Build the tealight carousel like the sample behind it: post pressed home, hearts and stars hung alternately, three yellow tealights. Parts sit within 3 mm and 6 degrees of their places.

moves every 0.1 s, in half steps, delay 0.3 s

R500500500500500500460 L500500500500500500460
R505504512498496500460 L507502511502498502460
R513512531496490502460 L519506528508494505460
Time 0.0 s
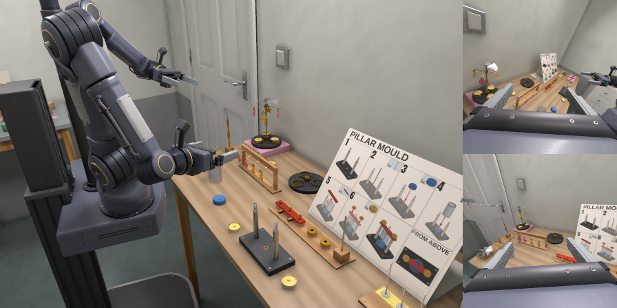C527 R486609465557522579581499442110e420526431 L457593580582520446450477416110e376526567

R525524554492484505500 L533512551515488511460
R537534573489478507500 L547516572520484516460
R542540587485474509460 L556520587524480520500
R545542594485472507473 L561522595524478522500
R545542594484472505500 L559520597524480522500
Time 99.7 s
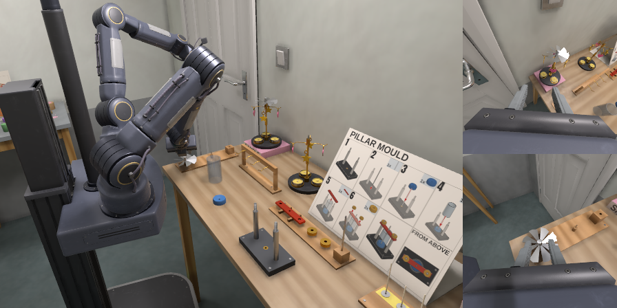C527 R446659567494568573600500508034e479558486 L486604627574566489485500401050e391531585

R495514514
R493530529
R495538529
R496536518500498500500
R497520508
R498506502500500500500
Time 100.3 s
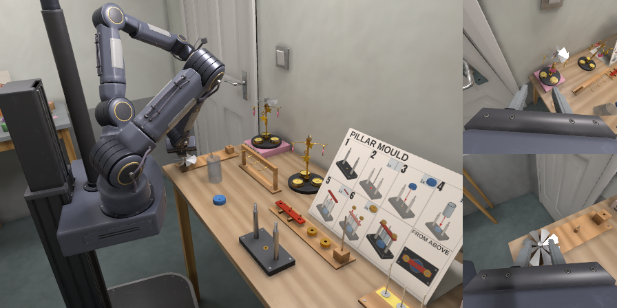C527 R445662570494568573600500509034e479561490 L486604627574566489485500401050e391531585

hold
R500498496500500500474
hold
hold
hold
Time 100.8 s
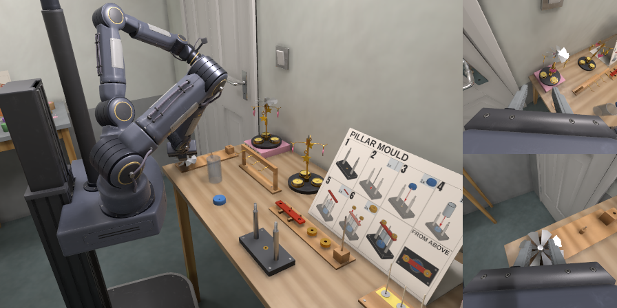C527 R445667573493568573600500509034e481566494 L486604627574566489485500401050e391531585

hold
hold
R498496498500500500495
R498486498
R498472498
R498464498
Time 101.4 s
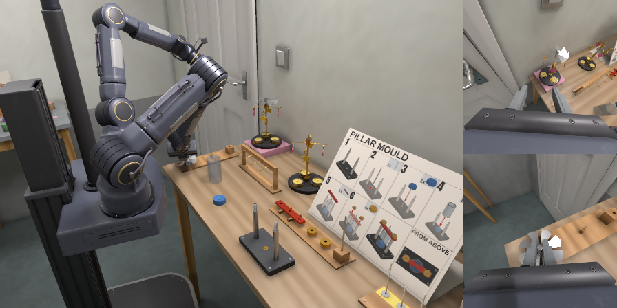C527 R445667573493568573600500509012e481566494 L486604627574566489485500401050e391531585

R502460496
R521458486500502500500
R544456472
R563450460500504500500
R574442453500506500500
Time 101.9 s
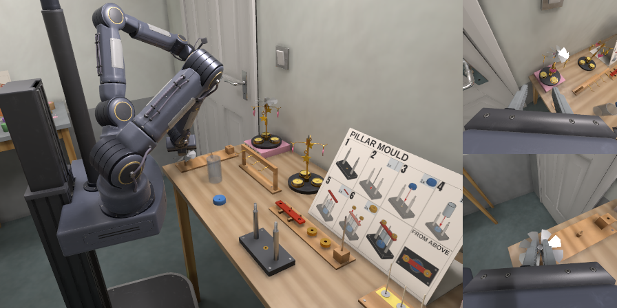C527 R445660573493569573600500509011e478559491 L486604627574566489485500401050e391531585

R580440451502506500500
R582442449500508500500
R582448449500510500500
R584450450500512500500
R588456448500516500500
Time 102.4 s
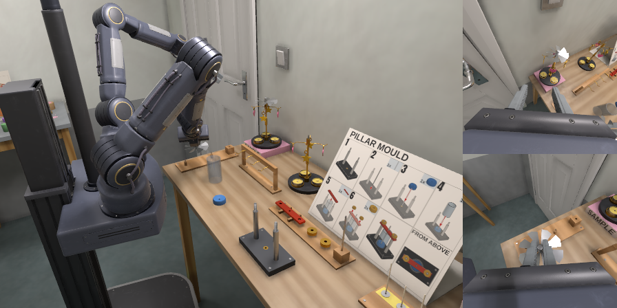C527 R461647563496568573600500505011e478549470 L486604627574566489485500401050e391531585

R592460446500518500500
R593466444500522500500
R593472444500524500500
R593476444500526500500
R597478441500526500500
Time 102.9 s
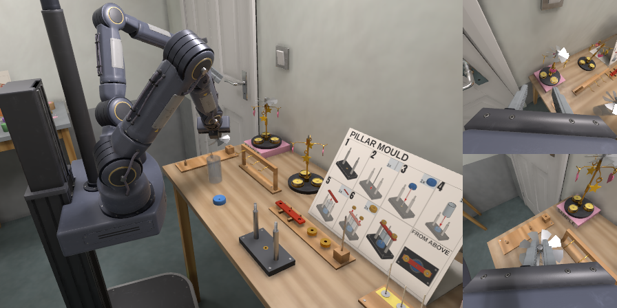C527 R484635550505568573600500493011e474542449 L486604627574566489485500401050e391531585

R597480439500528498500
R595480439500528498500e490498475
R593478444500526500500e494498480
R597478441500528500500
R595478441500526498500
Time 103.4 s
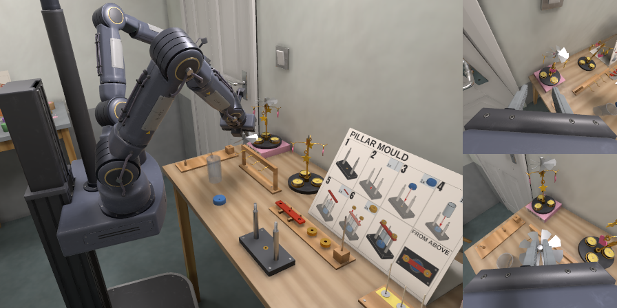C527 R509629534522569570595500470011e468540439 L487604627574566489485500401050e391531585

R595478439500528498500
R589480442500526500500
R586480446500524500500
R567484458500518500500
R542488472500512498500
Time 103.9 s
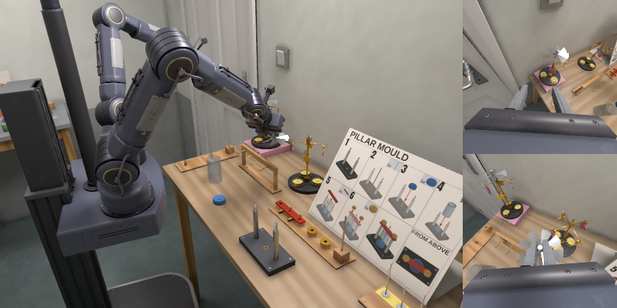C527 R534624519538569562586500448011e467539436 L487604627574566489485500401050e391531585

R521494484500508498500
R506498495
hold
hold
R511500515
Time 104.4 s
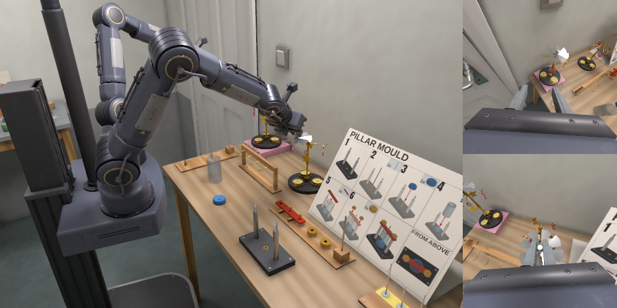C527 R549620510547569556577500436011e468539438 L487603627574566489485500401050e391531585

R527500534
R536502547
R538500549
R536500547502500500500
R534500543
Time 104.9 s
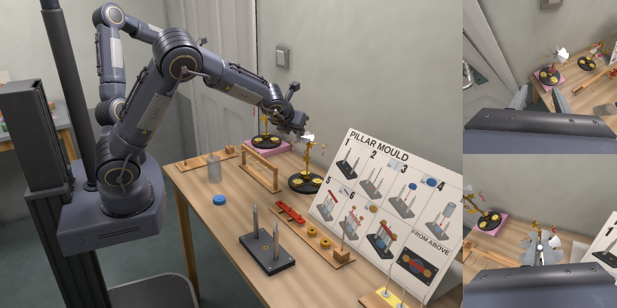C527 R553620513547569556577500436011e470540441 L486603627574566489485500401050e391531585

R523506530
R511512513
R502512502
R500508498
R498508498
